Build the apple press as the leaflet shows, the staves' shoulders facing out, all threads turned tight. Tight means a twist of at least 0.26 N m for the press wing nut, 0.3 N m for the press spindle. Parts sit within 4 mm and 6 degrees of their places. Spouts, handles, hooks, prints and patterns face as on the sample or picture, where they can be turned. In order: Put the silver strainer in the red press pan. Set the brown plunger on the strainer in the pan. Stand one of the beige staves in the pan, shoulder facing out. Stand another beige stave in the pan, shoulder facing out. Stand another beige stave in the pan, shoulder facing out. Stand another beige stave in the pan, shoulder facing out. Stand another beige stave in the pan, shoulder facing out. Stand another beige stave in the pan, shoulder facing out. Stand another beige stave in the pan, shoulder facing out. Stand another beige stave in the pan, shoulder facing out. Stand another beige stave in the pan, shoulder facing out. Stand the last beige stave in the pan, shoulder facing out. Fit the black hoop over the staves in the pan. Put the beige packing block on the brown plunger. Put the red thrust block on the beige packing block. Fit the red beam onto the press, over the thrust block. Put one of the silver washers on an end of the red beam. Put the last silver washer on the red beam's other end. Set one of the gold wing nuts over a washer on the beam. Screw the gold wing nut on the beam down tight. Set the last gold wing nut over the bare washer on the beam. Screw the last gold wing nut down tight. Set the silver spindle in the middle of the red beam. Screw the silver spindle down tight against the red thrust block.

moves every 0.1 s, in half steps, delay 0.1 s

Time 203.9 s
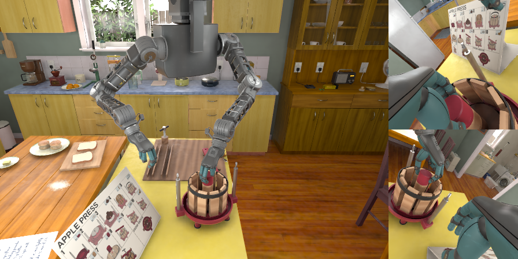C526 R449643466500600500575500434036t515521624i524572626m506573625r490540566e379593554 L514658461498600500552501585039t516481624i524426626m506427625r490456556e572585556

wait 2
L502502501t500489498i499506499m500505499
Lt500499500i500501500m500501500
Lt500502500i500498500m500498500
Lt500504500i500496500m500496500
Lt500507500i500491500m500492500r500501502
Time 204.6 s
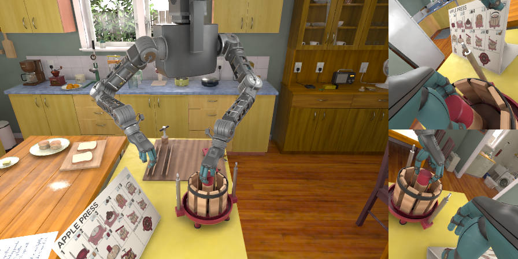C526 R449643466500600500575500434036t515521624i524572626m506573625r490540566e379593554 L514658461498600500552501585043t516483624i525425626m506426625r490456556e572585556

Lm500493500r500501505
Lt500503500i499496500r500501505
Lm500499500r500501505
L500496500t499499500r500501504
